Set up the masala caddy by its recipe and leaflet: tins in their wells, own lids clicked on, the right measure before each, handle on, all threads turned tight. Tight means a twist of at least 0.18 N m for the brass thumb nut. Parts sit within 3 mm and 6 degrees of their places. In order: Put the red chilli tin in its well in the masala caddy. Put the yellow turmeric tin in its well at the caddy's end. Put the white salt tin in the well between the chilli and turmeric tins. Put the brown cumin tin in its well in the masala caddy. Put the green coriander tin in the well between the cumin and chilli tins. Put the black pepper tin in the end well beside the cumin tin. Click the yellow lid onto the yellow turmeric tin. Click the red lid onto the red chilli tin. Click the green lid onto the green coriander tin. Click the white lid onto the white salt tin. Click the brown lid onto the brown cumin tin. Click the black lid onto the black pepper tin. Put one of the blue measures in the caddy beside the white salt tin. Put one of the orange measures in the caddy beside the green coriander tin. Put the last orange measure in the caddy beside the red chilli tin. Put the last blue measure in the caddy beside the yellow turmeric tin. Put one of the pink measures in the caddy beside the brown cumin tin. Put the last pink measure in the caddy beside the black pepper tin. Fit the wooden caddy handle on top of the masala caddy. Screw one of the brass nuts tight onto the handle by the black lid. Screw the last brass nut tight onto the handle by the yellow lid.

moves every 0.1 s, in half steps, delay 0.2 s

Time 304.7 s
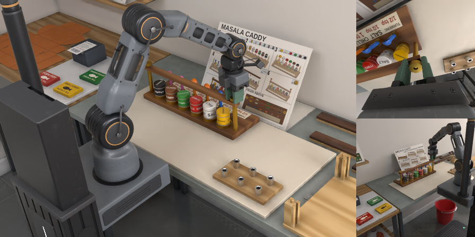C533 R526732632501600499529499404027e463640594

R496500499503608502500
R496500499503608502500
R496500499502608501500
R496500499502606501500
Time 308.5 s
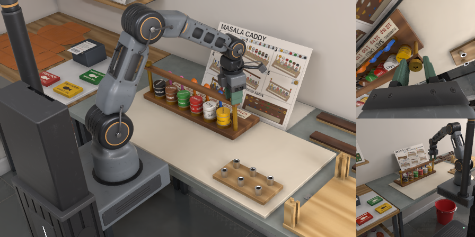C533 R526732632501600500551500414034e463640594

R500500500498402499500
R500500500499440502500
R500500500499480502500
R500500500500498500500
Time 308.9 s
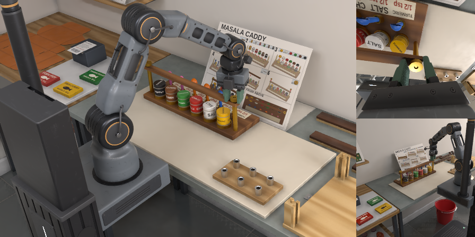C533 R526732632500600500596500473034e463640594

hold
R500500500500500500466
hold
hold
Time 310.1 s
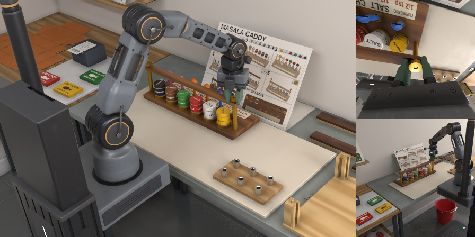C533 R526732632501600499579499439027e463640594

R497500501502598501500
R497500501502598501500
R497500501502598501500
R498500499503598499500
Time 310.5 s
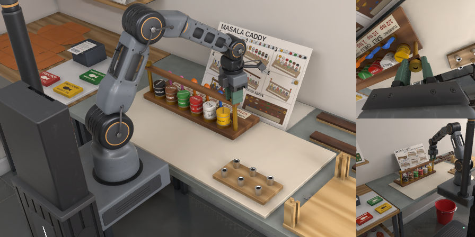C533 R526732632501600499517499401027e463640594

R498500499503598499500
R498500499502600501500
R497500501502598501500
R497500501503596499500
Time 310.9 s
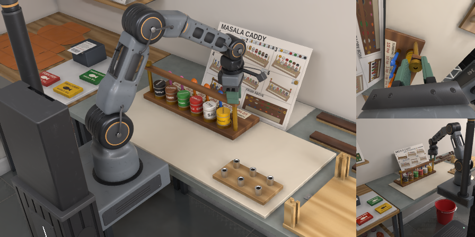C533 R526732632501600499445499416027e463640594

R498500499503584499500
R498500499503572499500
R498500499503566499500
R498500499502562501500
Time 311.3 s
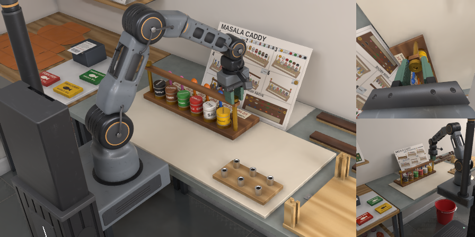C533 R526732632501600500408500461027e463640594

R498500499500542500500
R498500499500518500500
hold
hold
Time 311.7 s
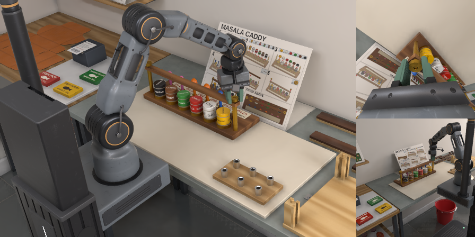C533 R526732632501600500401501483028e463640594

R498500499500502500511
hold
hold
hold
R500498500500502500500
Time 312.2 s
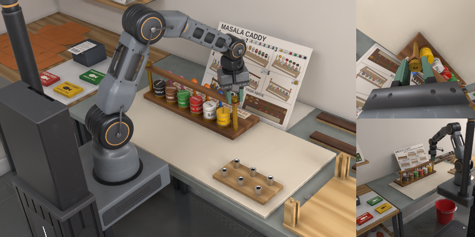C533 R526732632501600500401500483038e463640594

hold
hold
hold
R498474499500500500521
R495448497
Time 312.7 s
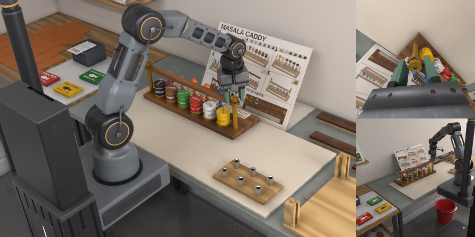C533 R526732632501600500401500484039e463640594

R474436485
R452436471
R433446460
R426460456
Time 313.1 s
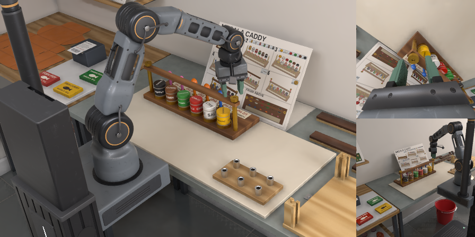C533 R522721630501600500401501484052e454635589

R440474463
R461484475
R479492488
hold
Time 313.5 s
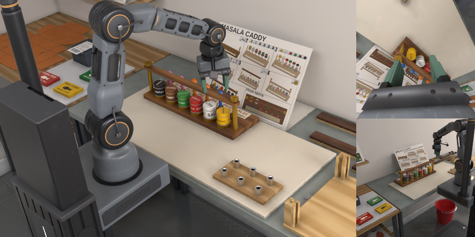C533 R508713622501600500401501484060e440631580

hold
hold
hold
hold
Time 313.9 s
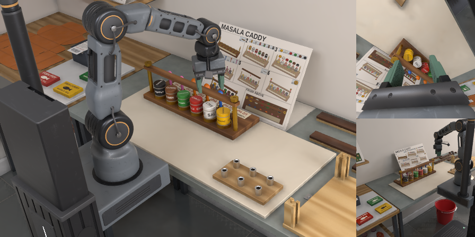C533 R506712621501600500401500484060e439630580

hold
hold
R501498498
hold
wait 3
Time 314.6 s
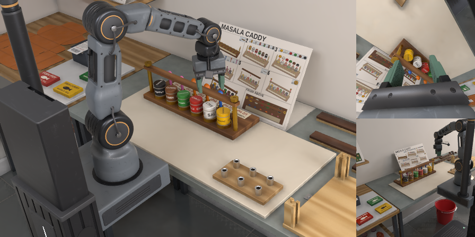C533 R507712621501600500401500484060e439630580

hold
hold
hold
hold
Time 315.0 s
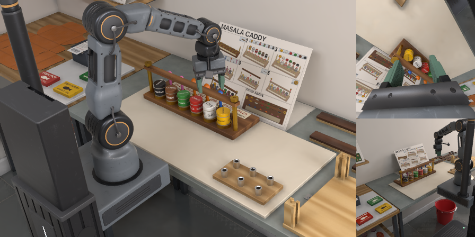C533 R507712621501600500401500484060e439630580

hold
hold
hold
hold
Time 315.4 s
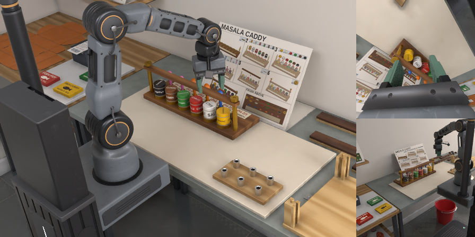C533 R507712621501600500401500484060e439630580

done
